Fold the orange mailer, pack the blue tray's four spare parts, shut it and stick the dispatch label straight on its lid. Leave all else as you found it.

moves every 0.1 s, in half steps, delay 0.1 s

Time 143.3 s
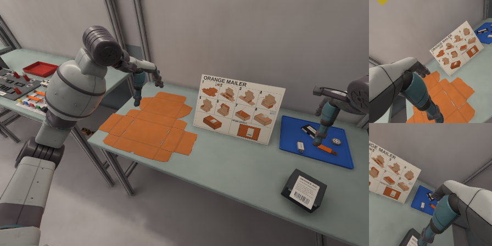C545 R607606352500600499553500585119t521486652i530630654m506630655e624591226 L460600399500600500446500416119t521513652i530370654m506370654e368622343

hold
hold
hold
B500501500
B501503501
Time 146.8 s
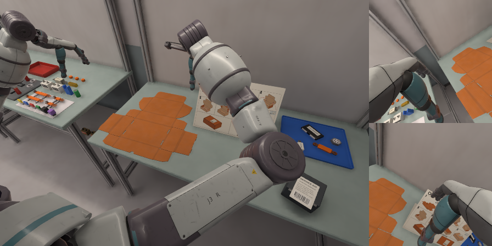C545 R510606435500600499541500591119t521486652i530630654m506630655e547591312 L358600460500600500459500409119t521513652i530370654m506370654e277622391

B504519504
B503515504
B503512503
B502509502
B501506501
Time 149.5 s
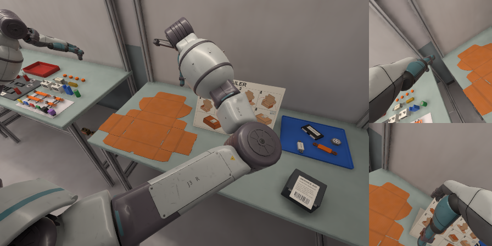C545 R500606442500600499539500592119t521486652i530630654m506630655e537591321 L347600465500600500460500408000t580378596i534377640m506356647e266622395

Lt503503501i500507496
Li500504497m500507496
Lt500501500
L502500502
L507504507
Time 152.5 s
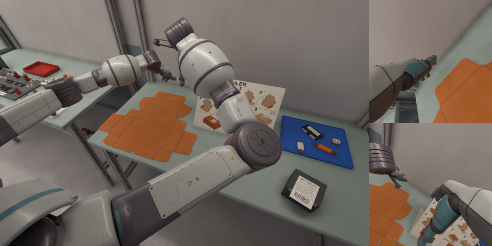C545 R500606442500600499539501592119t521486652i530630654m506630655e537591321 L456660509472595512452497412000t584382598i533399630m506395637e361608419

L511498506507502503500e512494498
hold
hold
hold
hold
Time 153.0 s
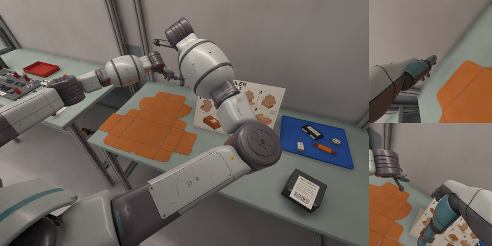C545 R500606442500600499539500592119t521486652i530630654m506630655e537591321 L459659511470594517451500413000t584382598i533399630m506395637e364606418

hold
R498502500
R494502501501500504500
R487504504504500510500e502502498
R479506506505502515500e502502498
R471508507506502521500e503502493
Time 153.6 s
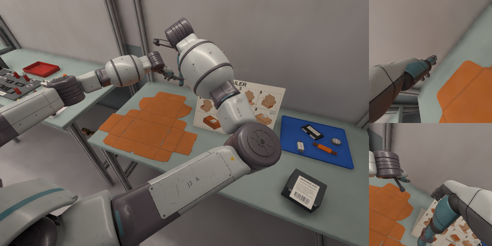C545 R498606443497600500539501592119t521486652i530630654m506630655e537592321 L459660511470594517451500413000t584382598i533399630m506395637e364606418

R463508508507502527500e505504491
R457508509507504531500e505504491
R449508509506506537500e505506491
R443502510508508545500e506508487
R436498507507510552500e507512485
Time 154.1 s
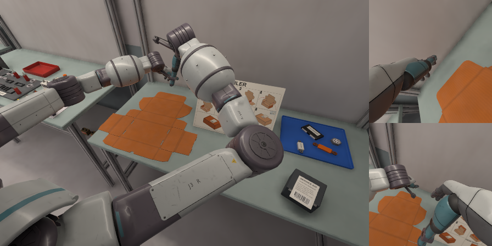C545 R487608445473596506541506591119t521486652i530630654m506630655e538593319 L459659511470594517451500413000t584382598i533399630m506395637e364606418

R434492507506512558500e507510485
R432486506503514564500e509512480
R434478505502516571500e509510480
R438470505497518578500e510514476
R446460505494522582500e508516478
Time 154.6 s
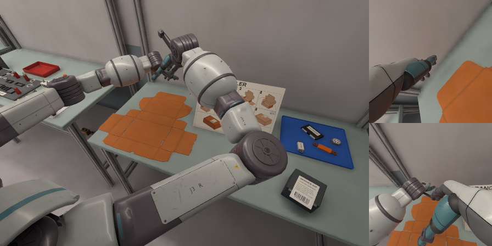C545 R468604447430570515544525586119t521486652i530630654m506630655e540595315 L459659511470594517451500413000t584382598i533399630m506395637e364606418

R456450505491524587500e508516478
R471446507485526592500e510516474
R487442508480528599500e510516474
R506438513477530601500e511514470
R527444516473530604500e509516472
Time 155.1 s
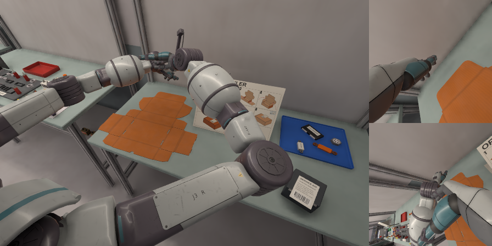C545 R456588450405504531526563573119t521486652i530630654m506630654e542598309 L459659511470594517451500413000t584382598i533399630m506395637e364606418

R546448519472530608500e508516474
R558458518468530611500e508518474
R564462515467526615500e506520477
R563468512466524620500e503522481
R566482507466522620500
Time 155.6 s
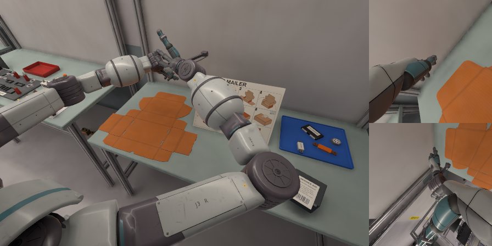C545 R470572456448440561469579552119t521486652i530630654m506630654e544602303 L459660511470594517451500413000t584382598i533399630m506395637e364607418

R570502504466520620500
R573528502464520620500
R571548498463520618500
R566568493465520616500
R556584486464522612500e500528486
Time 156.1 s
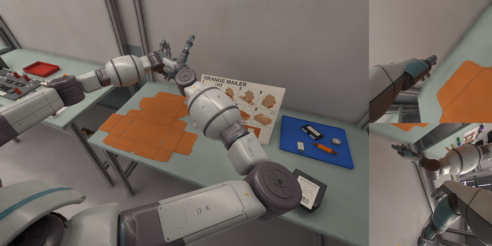C545 R492576458529453583415527545119t521486652i530630654m506630654e545606298 L459660511470594517451500413000t584382598i533399630m506395637e364606418

R547598478464526608500e502518486
R535604470465528603500e502514486
R524610461466530597500e501516484
R514612453467532591500e501514484
R503610447468534585500e500514488
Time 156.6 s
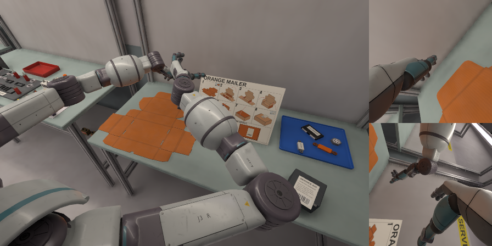C545 R504604451560527575434464566119t521486652i530630654m506630654e545612294 L459659511470594517451500413000t584382598i533399630m506395637e364606418

R494604442467534579500e500512488
R487598437468534572500e500512488
R484590432468536564500e500512488
R480584430467536556500e501510492
R478572433470534550500e501506492
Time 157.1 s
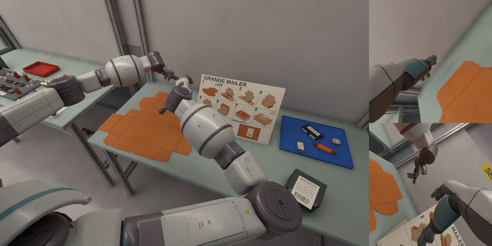C545 R502634434540581543488458590119t521486652i530630654m506630654e545616290 L459660511470594517451500413000t584382598i533399630m506395637e364606418

R477564435471532544500e501506492
R475554437474528537500e499506494
R478544443475526531500e499504496
R481538446478522524500e498504498
R482530454481520519500e500504498
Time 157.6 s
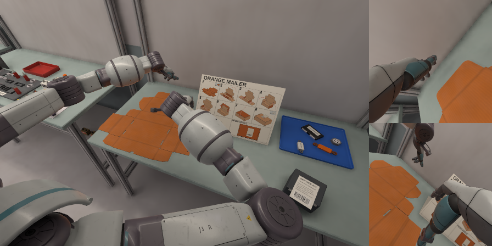C545 R495651416512598514526483595119t521486652i530630654m506630654e545618287 L459660511470594517451500413000t584382598i533399630m506395637e364606418

R485524462482516515500
R489516471486512511500
R492510479491508508500
R494506489495506505500
R499502494
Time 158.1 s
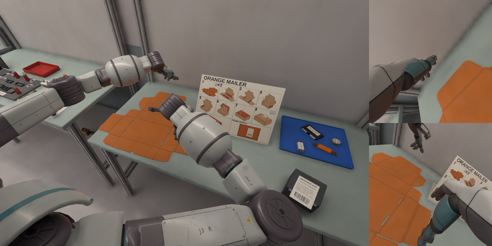C545 R491657405500600500540500592119t521486652i530630654m506630654e545619286 L459660511470594517451500413000t584382598i533399630m506395637e364606418

hold
hold
hold
R509562507500506500500t500502501i500498501m500497500 L510544509501500504500
R516620509500510500500t500506501i500494501m500494500e488542490 L517588517503500508500
